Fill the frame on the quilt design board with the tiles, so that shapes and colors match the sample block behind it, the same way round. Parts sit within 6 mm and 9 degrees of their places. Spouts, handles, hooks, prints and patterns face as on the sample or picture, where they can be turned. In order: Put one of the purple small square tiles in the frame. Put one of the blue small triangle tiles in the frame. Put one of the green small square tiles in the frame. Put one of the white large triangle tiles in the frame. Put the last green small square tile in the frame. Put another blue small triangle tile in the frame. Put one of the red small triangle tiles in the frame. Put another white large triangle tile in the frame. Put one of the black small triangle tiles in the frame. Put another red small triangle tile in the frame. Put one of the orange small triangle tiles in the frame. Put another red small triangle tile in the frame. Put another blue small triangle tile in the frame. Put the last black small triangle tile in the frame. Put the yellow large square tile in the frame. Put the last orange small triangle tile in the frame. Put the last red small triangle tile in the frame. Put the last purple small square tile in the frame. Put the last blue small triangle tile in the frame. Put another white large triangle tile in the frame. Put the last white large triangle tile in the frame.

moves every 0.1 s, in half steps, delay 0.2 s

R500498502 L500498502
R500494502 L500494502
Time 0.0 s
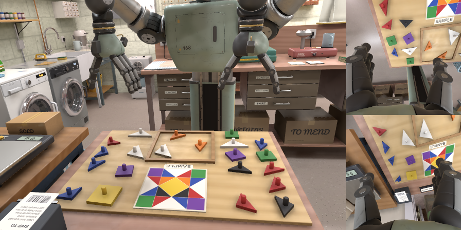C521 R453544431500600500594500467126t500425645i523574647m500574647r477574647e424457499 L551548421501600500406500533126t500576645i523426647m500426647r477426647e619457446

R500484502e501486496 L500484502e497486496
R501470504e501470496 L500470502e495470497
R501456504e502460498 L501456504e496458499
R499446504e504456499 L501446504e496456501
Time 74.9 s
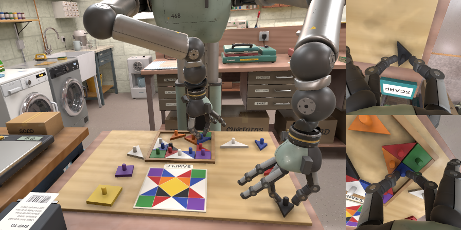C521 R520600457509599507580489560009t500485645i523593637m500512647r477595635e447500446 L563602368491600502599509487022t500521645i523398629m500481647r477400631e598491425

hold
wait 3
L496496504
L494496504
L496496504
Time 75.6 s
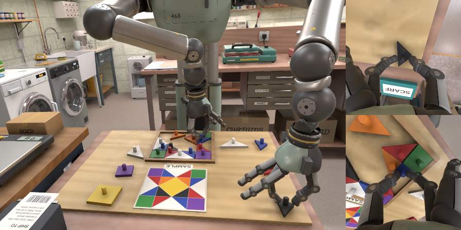C521 R519601457509599507580489560009t500485645i523593637m500512647r477595635e447500446 L563602368491600502599509487022t500521645i523398629m500481647r477400631e598491425

hold
hold
Rt500502499i500504497m500496499 L498498502498500500500t500498500m500502500r500498498
Rt500501500i500502499m500499500 Lt500494500m500505500
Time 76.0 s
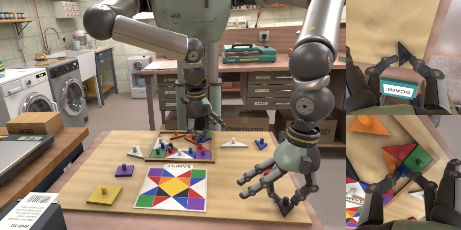C521 R519601457509599507580489559009t500485645i523593637m500512647r477595635e447500446 L562601368491600502599509487022t500521645i523398629m500481647r477400631e598491425

Rt500499500i500500501m500501500 L500498504m500505500
Lt500494500m500505500
Rt500499500i500499501 Lt500494500m500505500
Rt500498500m500501500 Lt500494500m500505500
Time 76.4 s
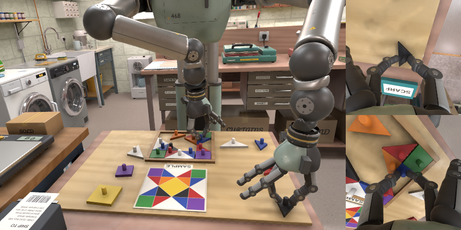C521 R519601457509599507580489560011t500485645i523594637m500513647r477595635e447500447 L562602368491600502599509487013t500516645i523398629m500485647r477400632e598491425

R500496502t500496500m500503500 Lt500499499m500502499
R500492502t500493500i500503498m500506500r500502498 Lt500498499i500502502m500504498r500499499
R500484502t500495500i500506495r500505497 Li500503503
R498478502t500497500r500506496 Lt500496499i500504504m500505499r500501500
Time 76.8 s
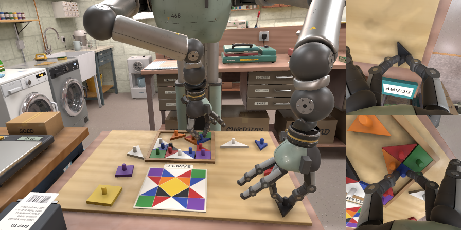C521 R519600458509599507580489559017t500482645i523594636m500516647r477595635e447499446 L562602368491600502599509487010t500514645i523398629m500487647r477401632e598491425

R496472502i500507494r500505496 Li500505504
R494468498 L498494504
R481472483500502500500i500504497r500502498 L498486504t500497499i500501501m500505498
R463482465i500504496 L498474502i500502501
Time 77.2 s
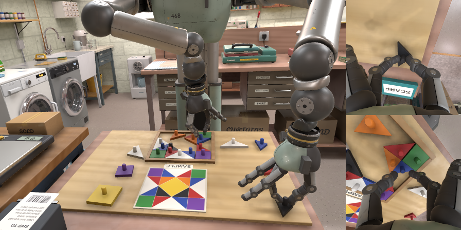C521 R519595457509599507580489560023t500479645i523599633m500519647r477600632e446496446 L562601369491600502599509487009t500513645i523403634m500487647r477405636e598491425

R440492442500502500500i500503497 L498462502502500500500
R421498425 L494456506502502500500i500501501r500496497
R411498413498504500500e437476516 L483464525500508500500i500500501
R408498412e445474516 L470476545500514500500
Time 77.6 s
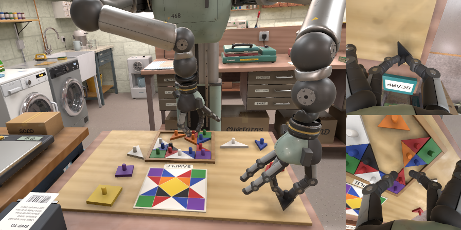C521 R510592448509599507580489558023t500479645i523602630m500519647r477601631e438493447 L562596369491600502599510487009t500513645i523405635m500487647r477406636e600488425

R410498411500502500500e455478516 L453488574500524500500i500499499e512484502
R413498413500504500500e464484513 L438494595500532500500e504486500
R408498412 L428498607500536500500e498492500
R406500412 L424498609500536500500i500501500e488500496
